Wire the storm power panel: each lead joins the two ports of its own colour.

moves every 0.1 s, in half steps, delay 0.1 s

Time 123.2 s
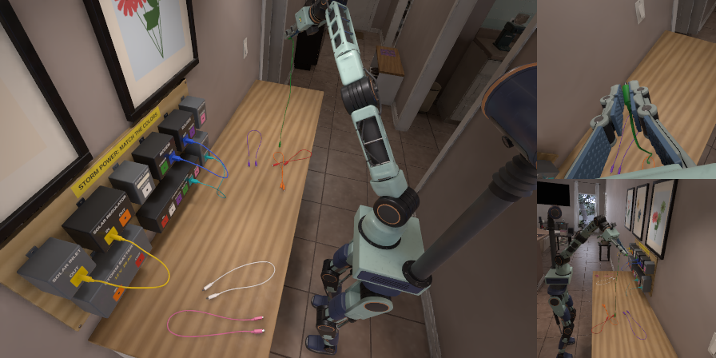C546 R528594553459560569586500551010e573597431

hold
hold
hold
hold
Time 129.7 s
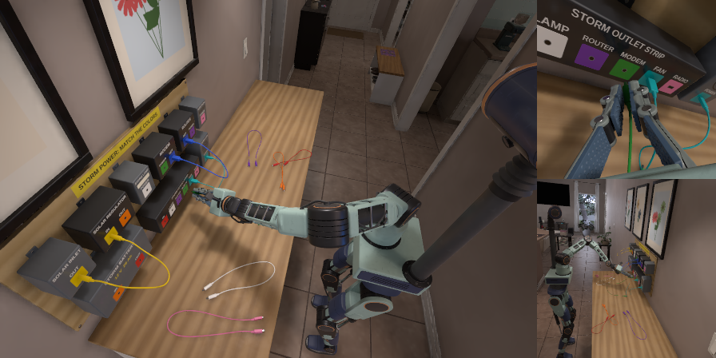C546 R442708425426537557517429569010e541628336

R471502512
R482500505
R488498503
R488498503
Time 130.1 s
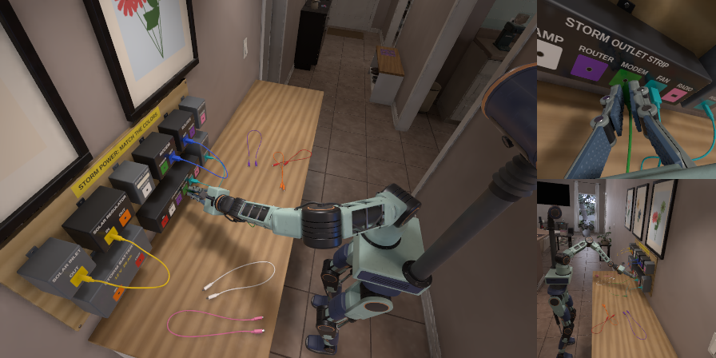C546 R436708427427537557518429568010e538631338

R488500503
R486500503
R482500505
R480500505
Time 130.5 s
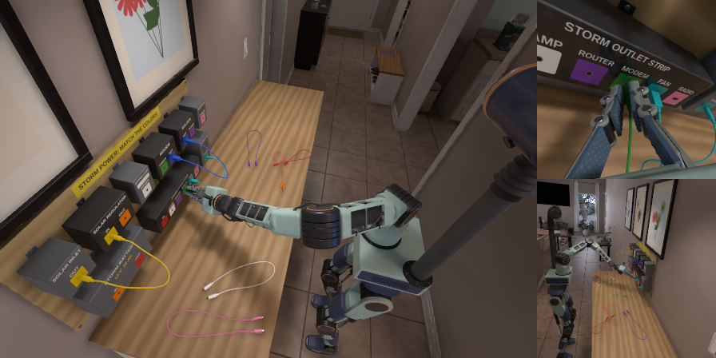C546 R434708427427537558518429568010e538632338

R476500507
R472500508
hold
hold
